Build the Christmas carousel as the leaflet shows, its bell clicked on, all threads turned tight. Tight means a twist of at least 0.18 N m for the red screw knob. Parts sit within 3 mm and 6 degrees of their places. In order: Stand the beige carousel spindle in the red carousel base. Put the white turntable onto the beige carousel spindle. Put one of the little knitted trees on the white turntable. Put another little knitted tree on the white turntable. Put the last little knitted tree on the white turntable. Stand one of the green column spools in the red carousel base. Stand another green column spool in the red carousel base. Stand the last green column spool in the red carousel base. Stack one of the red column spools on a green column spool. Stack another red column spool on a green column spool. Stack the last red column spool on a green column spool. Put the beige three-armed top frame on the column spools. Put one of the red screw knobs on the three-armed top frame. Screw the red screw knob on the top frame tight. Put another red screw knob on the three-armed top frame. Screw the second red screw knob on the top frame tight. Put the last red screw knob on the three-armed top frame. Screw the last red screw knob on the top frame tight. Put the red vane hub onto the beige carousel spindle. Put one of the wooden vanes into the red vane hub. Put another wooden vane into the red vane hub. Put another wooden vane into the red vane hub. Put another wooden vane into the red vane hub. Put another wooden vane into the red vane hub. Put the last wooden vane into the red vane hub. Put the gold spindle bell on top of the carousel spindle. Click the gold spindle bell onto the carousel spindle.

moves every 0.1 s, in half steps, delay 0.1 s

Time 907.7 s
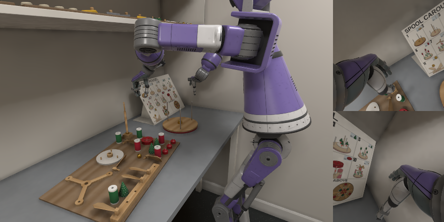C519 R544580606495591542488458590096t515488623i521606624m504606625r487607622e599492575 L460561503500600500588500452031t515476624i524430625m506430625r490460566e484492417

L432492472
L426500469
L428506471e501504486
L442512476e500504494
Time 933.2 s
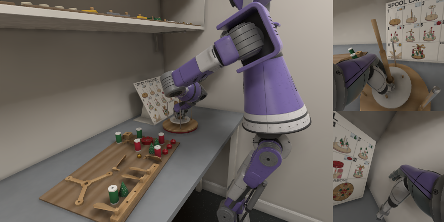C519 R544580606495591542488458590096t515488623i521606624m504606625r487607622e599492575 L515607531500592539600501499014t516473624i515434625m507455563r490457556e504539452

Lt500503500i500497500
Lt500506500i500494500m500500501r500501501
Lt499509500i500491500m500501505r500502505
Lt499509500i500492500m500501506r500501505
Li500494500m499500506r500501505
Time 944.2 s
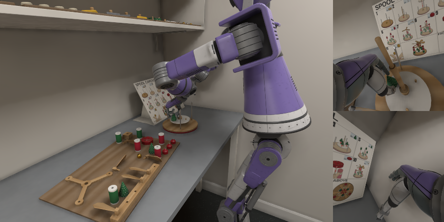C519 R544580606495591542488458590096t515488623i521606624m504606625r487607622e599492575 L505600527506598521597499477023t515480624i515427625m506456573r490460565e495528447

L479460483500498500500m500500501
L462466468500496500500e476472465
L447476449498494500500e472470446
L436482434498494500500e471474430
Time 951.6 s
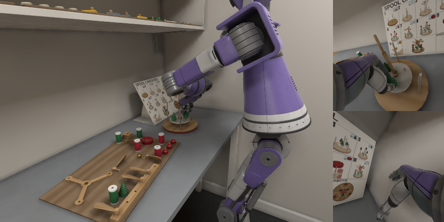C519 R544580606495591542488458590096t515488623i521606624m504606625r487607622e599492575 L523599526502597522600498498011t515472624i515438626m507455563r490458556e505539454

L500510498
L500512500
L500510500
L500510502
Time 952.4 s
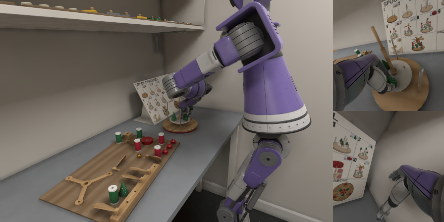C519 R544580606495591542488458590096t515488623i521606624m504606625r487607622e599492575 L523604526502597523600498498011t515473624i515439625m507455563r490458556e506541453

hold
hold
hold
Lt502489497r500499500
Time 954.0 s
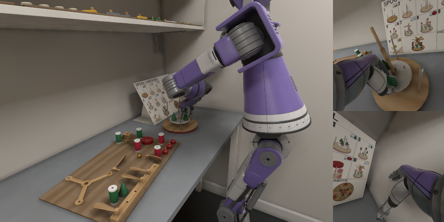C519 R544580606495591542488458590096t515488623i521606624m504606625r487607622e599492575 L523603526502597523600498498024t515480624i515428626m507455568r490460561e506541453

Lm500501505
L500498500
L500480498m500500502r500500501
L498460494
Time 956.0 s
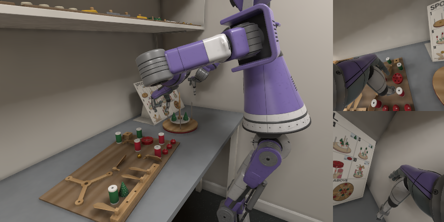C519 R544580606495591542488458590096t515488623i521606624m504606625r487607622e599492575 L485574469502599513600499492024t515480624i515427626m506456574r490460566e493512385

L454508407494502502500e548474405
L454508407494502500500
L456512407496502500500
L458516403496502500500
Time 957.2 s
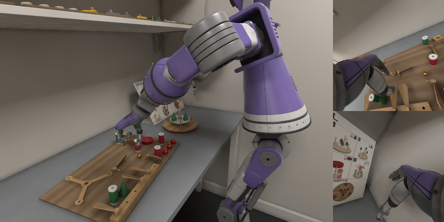C519 R544580606495591542488458590096t515488623i521606624m504606625r487607622e599492575 L460587405501600503599500486024t515480624i515427626m506456574r490460566e524498350

L480550411e512506493
L485556425498500500500
L493556446
L496548470498500500500
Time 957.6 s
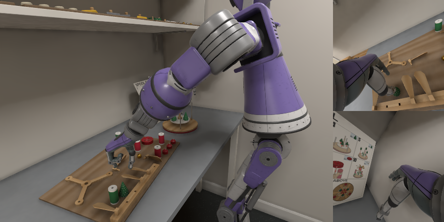C519 R544580606495591542488458590096t515488623i521606624m504606625r487607622e599492575 L457598387500600501599500485024t515480624i515427626m506456574r490460566e524500350

L497528488
L500510498
hold
hold
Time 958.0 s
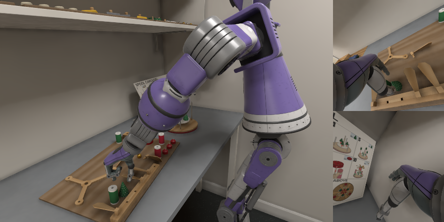C519 R544580606495591542488458590096t515488623i521606624m504606625r487607622e599492575 L456604385500600500599500485024t515480624i515427626m506456574r490460566e523501351

L500518498
L502538498
L502544498
L500540498
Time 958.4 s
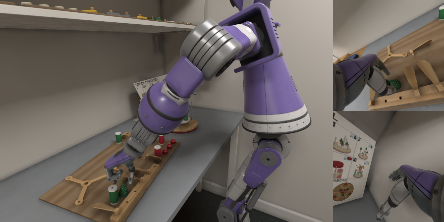C519 R544580606495591542488458590096t515488623i521606624m504606625r487607622e599492575 L457609384500600500599500485024t515480624i515427626m506456574r490460566e519504353

L500524500
hold
L502502500
hold
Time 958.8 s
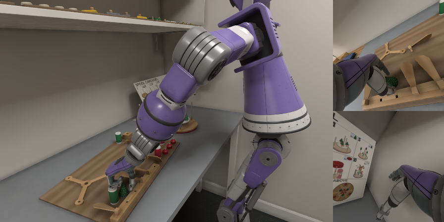C519 R544580606495591542488458590096t515488623i521606624m504606625r487607622e599492575 L457613384500600500599500485024t515480624i515427626m506456574r490460566e517505354

Lr500499501
Lt500497500i500504500
L500502500500502502500t500495500i500506500
Li500506500
L498502500500500500500t500495500i500506500
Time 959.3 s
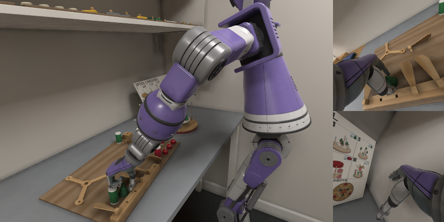C519 R544580606495591542488458590096t515488623i521606624m504606625r487607622e599492575 L457613384500600500599500484020t515479625i516431626m506456574r490459567e517505354

Lt500495500i500506500r500500499
Lt500494500i500506500
Lt500493500i500507500
Lt500492499i500507499
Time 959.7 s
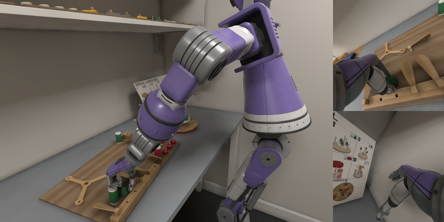C519 R544580606495591542488458590096t515488623i521606624m504606625r487607622e599492575 L457613384501600500599500484016t515478625i516438626m506456574r490459566e517505354

Lt500491499i501507499
Lt500495499i500504500
Lt501491498i501505498
Lt501486497i502509497m500500497r500500497
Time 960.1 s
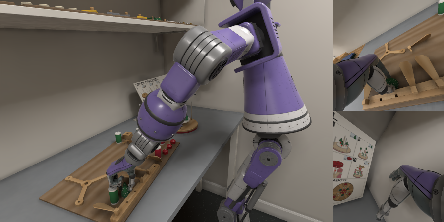C519 R544580606495591542488458590096t515488623i521606624m504606625r487607622e599492575 L457613384501600500599499484013t515477625i516442626m506456574r490459566e517505354

L498500500t501485497i502510496
L498490500t501485497m500500497r500500497
L498478500m500500497r500500497
L498472500m500500497
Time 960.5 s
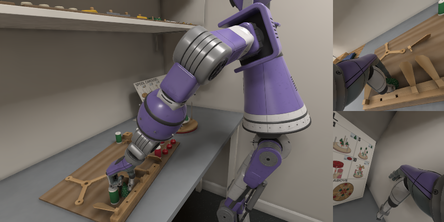C519 R544580606495591542488458590096t515488623i521606624m504606625r487607622e599492575 L457612384500600500599500484011t515475625i516443626m506456571r490459562e519504353

L504470500m500500497r500500497
L522474493496504500500
L539478489494506500500m500500497r500499497
L547474519490510501500
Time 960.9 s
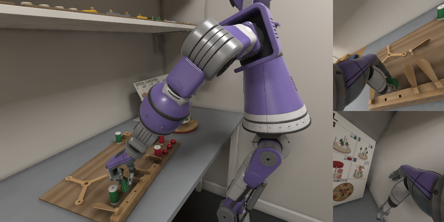C519 R544580606495591542488458590096t515488623i521606624m504606625r487607622e599492575 L460606383500600498598500483011t515475625i516442626m506456568r490459559e524501350

L550464555486516499500
L541464582484518497500m500500497r500499498
L534466596482520497500
L526470599480522495500
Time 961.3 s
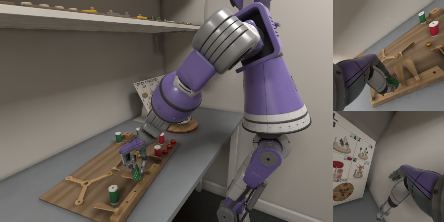C519 R544580606495591542488458590096t515488623i521606624m504606625r487607622e599492575 L469598396499599487596497471011t515475625i516442626m506456564r490458556e524499350

L522472601480524493500
L520474601480528493500
L517476601480530493500
L516478599481530491500e434526560
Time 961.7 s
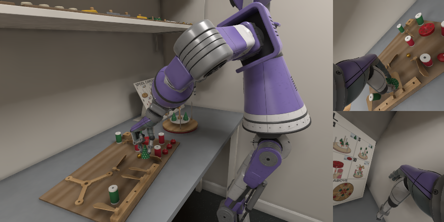C519 R544580606495591542488458590096t515488623i521606624m504606625r487607622e599492575 L474592417500596472588487455011t515475625i516442626m506456563r490457556e513505358

L516482595481530489500
L514484589483530489500
L514486587485530487500
L513484583487530487500
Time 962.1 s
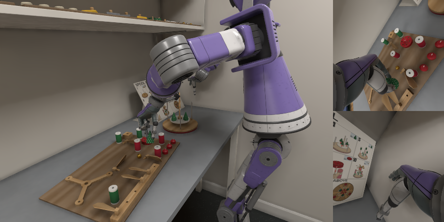C519 R544580606495591542488458590096t515488623i521606624m504606625r487607622e599492575 L477588437499591459574473438011t515475625i516442626m506456563r490457556e499509373

L513486579489532489500
L513488577491532489500t502488497m500499499r499499500
L513490575491532487500e467496574
L515490575493532486500
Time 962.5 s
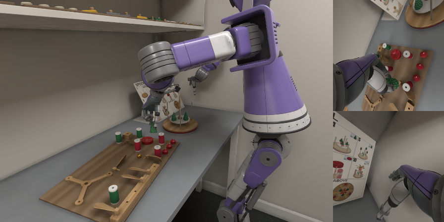C519 R544580606495591542488458590096t515488623i521606624m504606625r487607622e599492575 L480585455497588452554461425011t515475625i516442626m506455563r490457556e490510390

L515490571495532486500
L515492571495534486500
L512492569497534486500
L512494567499532486500
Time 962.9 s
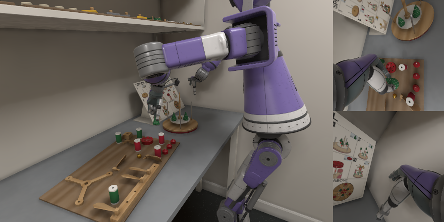C519 R544580606495591542488458590096t515488623i521606624m504606625r487607622e599492575 L483583471494586449529453417011t516475625i516442626m506455562r489457556e486510404

L514494565501532486500
L514496563501534486500
L514496563503534486500e498498556
L516498561505532486500
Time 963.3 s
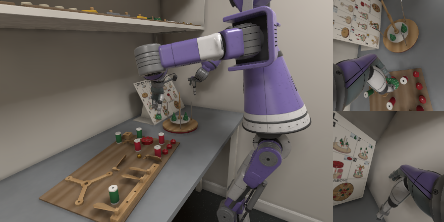C519 R544580606495591542488458590096t515488623i521606624m504606625r487607622e599492575 L486582485490587452502452413011t516475625i516442626m506455562r489457556e485511417

L516496561505532486500
L516498559505532488500
L516500561507532488500
L516502559509532487500
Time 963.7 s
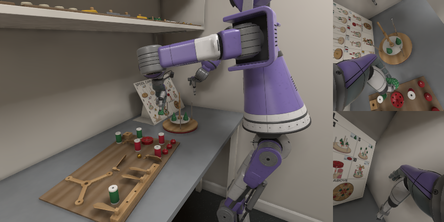C519 R544580606495591542488458590096t515488623i521606624m504606625r487607622e599492575 L489581499488590458476456414011t516475625i516442626m506455562r489457556e486513428

L518502561511532487500
L520502561511532487500
L522504561511532487500
L522508561513532487500
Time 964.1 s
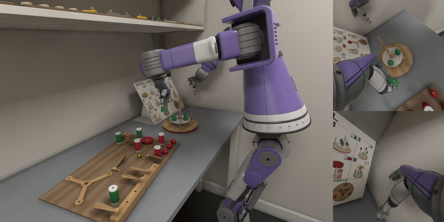C519 R544580606495591542488458590096t515488623i521606624m504606625r487607622e599492575 L493582513489594468451466420011t516475625i516442626m506455562r489457556e489517440

L524510561513532487500
L526512560515532487500e528516558
L530518560515530489500
L534524560515528489500
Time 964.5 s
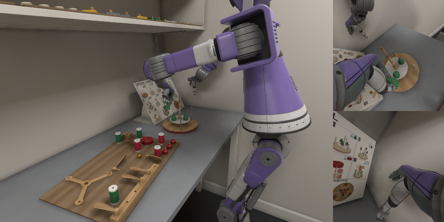C519 R544580606495591542488458590096t515488623i521606624m504606625r487607622e599492575 L499584527492598480430480432011t516475625i516442626m506455562r489457556e496521453

L540528558517528489500
L549540551519530489500
L551548541517528489500
L548548525515522491500
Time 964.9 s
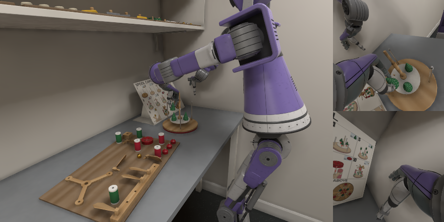C519 R544580606495591542488458590096t515488623i521606624m504606625r487607622e599492575 L509592539498600494415495447011t516475625i516442626m506455562r489457556e507528465

L539540512512514495500
L520522505506508498500
L506506502
hold
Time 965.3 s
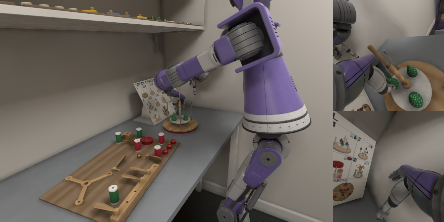C519 R544580606495591542488458590096t515488623i521606624m504606625r487607622e599492575 L515599542502600501410502456011t516475625i516442626m506455562r489457556e511532467

hold
L500502500502498500500
L502504502506496498500
L502506502506496496500
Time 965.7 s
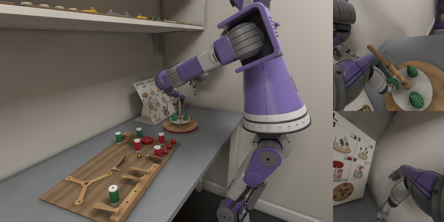C519 R544580606495591542488458590096t515488623i521606624m504606625r487607622e599492575 L515599542502600502411503455011t516475625i516442626m506455562r489457556e510533466

L502508502504498498500
L500510502
L500512500
L502498500
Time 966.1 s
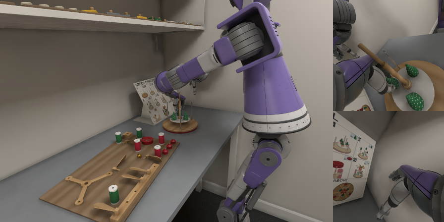C519 R544580606495591542488458590096t515488623i521606624m504606625r487607622e599492575 L516601543503600505411505454011t516475625i516442626m506455562r489457556e511534466

hold
hold
hold
hold
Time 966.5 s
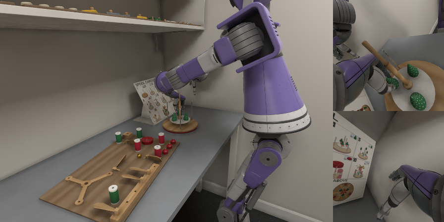C519 R544580606495591542488458590096t515488623i521606624m504606625r487607622e599492575 L516600543503600505411505454011t516475625i516442626m506455562r489457556e510534465

hold
L498490500
L500482500
L500486500
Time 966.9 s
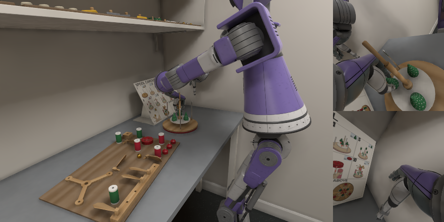C519 R544580606495591542488458590096t515488623i521606624m504606625r487607622e599492575 L516599543503600505411505454011t516475625i516442626m506455562r489457556e509533465

hold
hold
hold
L498502498500502500500
L498506498
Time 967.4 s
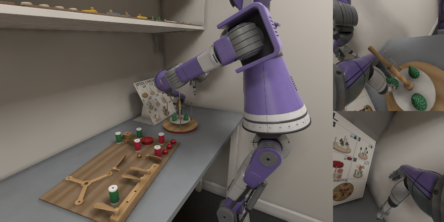C519 R544580606495591542488458590096t515488623i521606624m504606625r487607622e599492575 L516598543503600505411505455011t516475625i516442626m506455562r489457556e509533465

L500510500
L500512500
L500510500
L500510500500502500500
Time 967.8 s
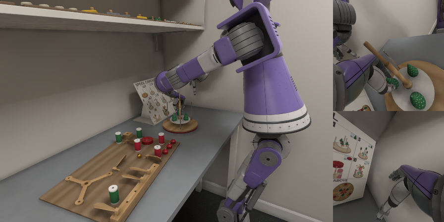C519 R544580606495591542488458590096t515488623i521606624m504606625r487607622e599492575 L516600543504600504411505455011t516475625i516442626m506455562r489457556e511534466

L502510500
L502510502500504500500
L500510500
L502508500500504500500
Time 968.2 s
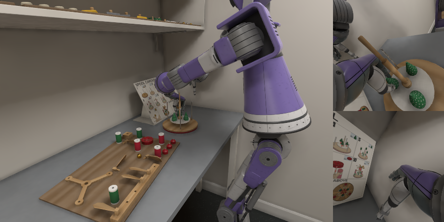C519 R544580606495591542488458590096t515488623i521606624m504606625r487607622e599492575 L516602543504600504410505457011t516475625i516442626m506455562r489457556e513534468

L500500500500500500500
Lt500489498i501512496
hold
hold
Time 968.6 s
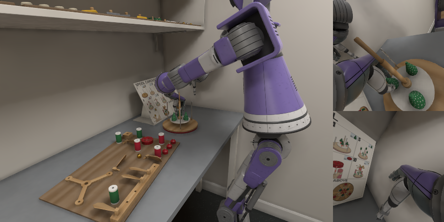C519 R544580606495591542488458590096t515488623i521606624m504606625r487607622e599492575 L516602543504600504410505457012t515475625i516442626m506455562r489457556e513534468

hold
hold
Lt501489498i502511496
Lt501495499i501505498
Lt500501500i500499500
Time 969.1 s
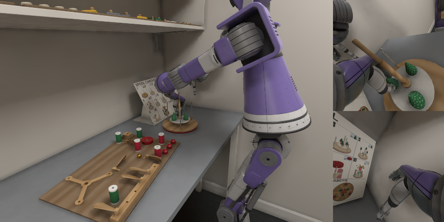C519 R544580606495591542488458590096t515488623i521606624m504606625r487607622e599492575 L516602543504600504410505457012t515475625i516442626m506455562r489457556e513534468

Lt500501500
Lt500502500i500498500
Lt500502500i500498500
Lt500504500i499496500
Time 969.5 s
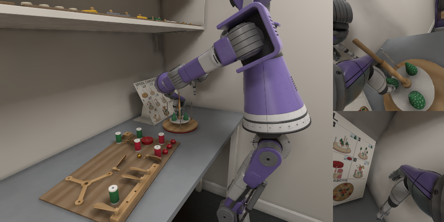C519 R544580606495591542488458590096t515488623i521606624m504606625r487607622e599492575 L516602543504600504410505457015t515477625i516440626m506455562r489457556e513534468

Lt500507500i499488500m500501505r500502504
Lt500508500i499486500m500501504r501503506
Lt500504499m500501508r501503507
Lt500500499r500501505
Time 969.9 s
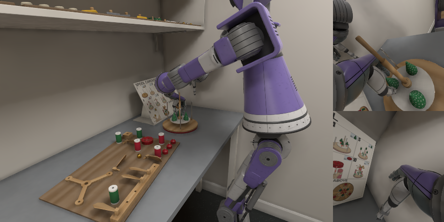C519 R544580606495591542488458590096t515488623i521606624m504606625r487607622e599492575 L516602543504600504410505457029t515485625i515426626m506456567r490460562e513534468

Lt500497500m500500506r500500504
Lt500498500m500500504
L496486504m500500502
L493468512m500500501r500500501
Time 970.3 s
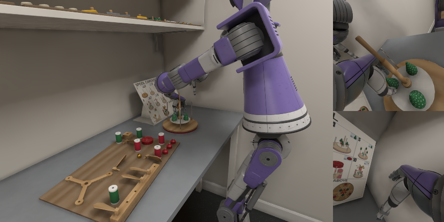C519 R544580606495591542488458590096t515488623i521606624m504606625r487607622e599492575 L516601543504600504410505457027t515482624i515425626m506456574r490460565e513533468

L489454509498496498500e482472499
L486450497498490496500e462474476
L470448476496480494500e449486449
L453448459494472492500
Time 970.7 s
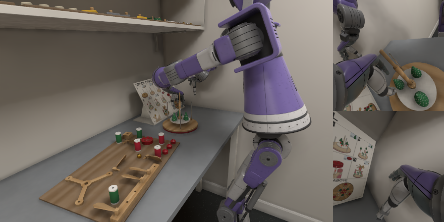C519 R544580606495591542488458590096t515488623i521606624m504606625r487607622e599492575 L512591542506600503414506449027t515482624i515425626m506456574r490460566e505529463

L443460450493468490500
L441474450493466488500
L439486450493466488500
L441490452493466488500
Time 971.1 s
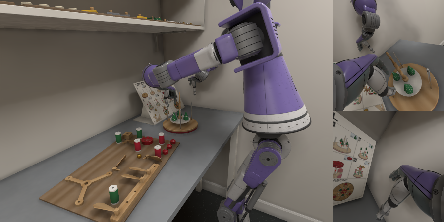C519 R544580606495591542488458590096t515488623i521606624m504606625r487607622e599492575 L499584531513599500430509429027t515482624i515425626m506456574r490460566e496528447

L447496453493466488500
L447500455493466490500
L449504455493466490500e483496447
L447504455493466488500
